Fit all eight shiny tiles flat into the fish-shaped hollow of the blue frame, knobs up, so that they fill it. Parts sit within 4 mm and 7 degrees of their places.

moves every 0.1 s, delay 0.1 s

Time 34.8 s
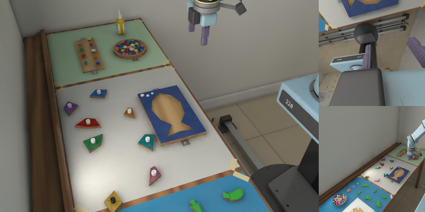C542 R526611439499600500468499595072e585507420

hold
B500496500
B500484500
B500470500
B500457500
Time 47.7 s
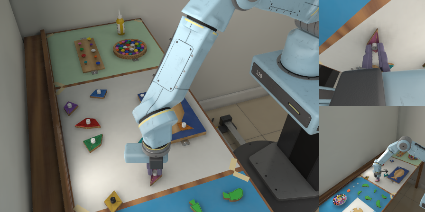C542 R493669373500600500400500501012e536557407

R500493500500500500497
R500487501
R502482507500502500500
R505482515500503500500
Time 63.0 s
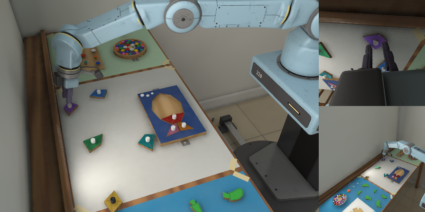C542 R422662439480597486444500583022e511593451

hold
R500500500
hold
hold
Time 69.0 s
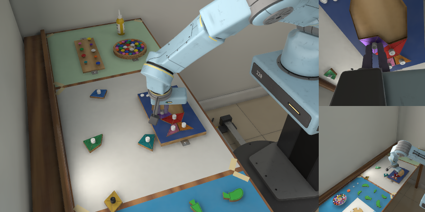C542 R496666430500597524600500502012e547558392

R500500500
hold
hold
hold
R500500500500500500510
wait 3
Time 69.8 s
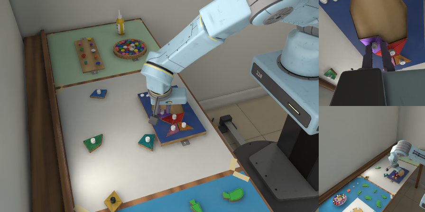C542 R496666430500597524600500502022e547558392

hold
R499494500
R498487498
R496485491498496500500
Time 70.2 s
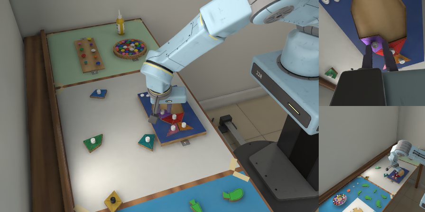C542 R495663429500597524600500502022e548556393

R493488482496491500500
R488492469492485499500
R483494456489479498500
R481498453489477497500
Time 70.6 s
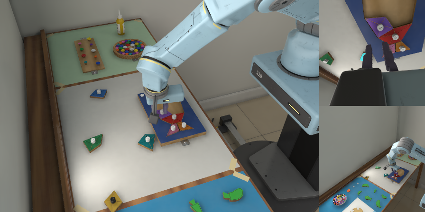C542 R489659414497599511596500529022e548551396

R484502457490478496500
R488507469492484497500
R493509481495490498500
R497508490
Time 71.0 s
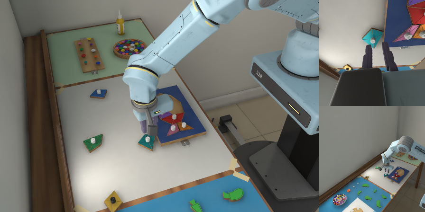C542 R485661402500600501588500548022e543554400

R499505497499499500500
R500503500
R500501501
hold
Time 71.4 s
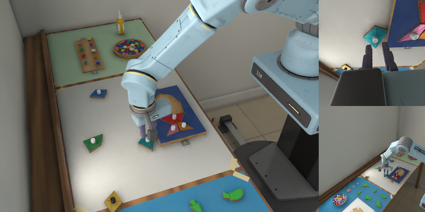C542 R484663401500600500587500549022e542555400

hold
R500506502
R499512503
R499514502
R500511500
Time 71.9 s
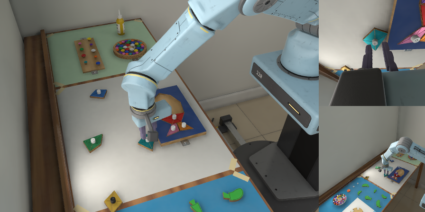C542 R484666402500600500587500549022e541557400

R500507500
hold
hold
hold
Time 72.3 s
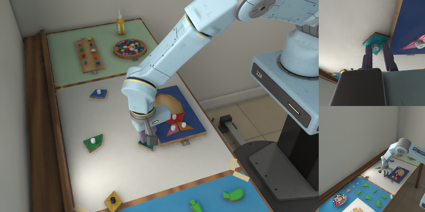C542 R484669402500600500587500549022e540559400

R501500500500500500488
hold
R500500500
hold
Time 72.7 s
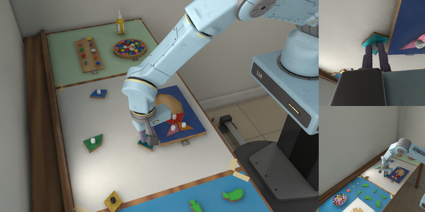C542 R484669402500600500587500549012e540559400

R500496500
R500490500500500500497
R501484501500497500500
R503482503500493499500
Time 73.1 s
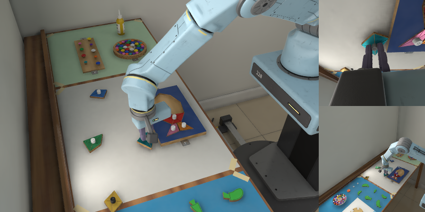C542 R485664403500600500586500552012e541556400

R505482507500487500500
R508487511500479500500
R510491514500472500500
R512496516500467500500
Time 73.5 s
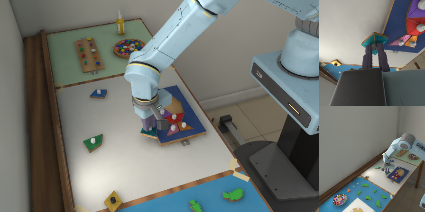C542 R488659408500600500563500578012e542547406

R514499517500465500500
R514500518500464500500
R514499518500463500500
R514500518500464499500
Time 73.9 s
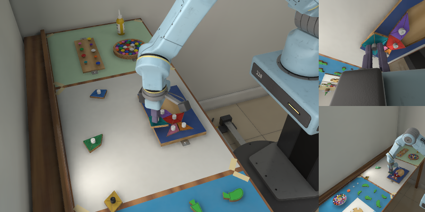C542 R494658415500600500519500598012e540541417

R515500518500464499500
R514500518499464500500
R514499518499463500500
R514499518500463500500
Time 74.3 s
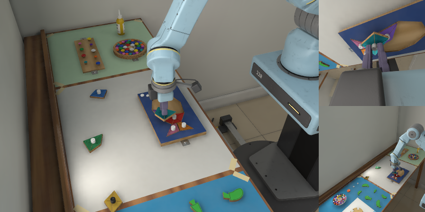C542 R500658423500600500464500593012e539536429

R515500518500464500500
R515500518500464500500
R513500517500466500500
R512500515499470500500
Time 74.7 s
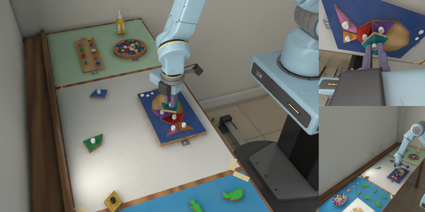C542 R506658430500600501421500561012e538533439

R510501513499475500500
R507502510500481500500
R504504506500487500500
R503506503500493500500
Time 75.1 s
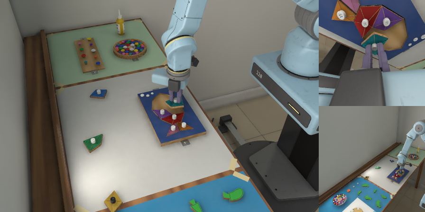C542 R509659435500600500406500534012e537533445

R502507502500496500500
R501507500
R500507500
R500505500
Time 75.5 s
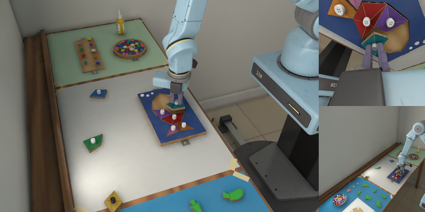C542 R510663435500600500405500531012e535535444

R500503500
hold
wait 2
R500501500
R499503500
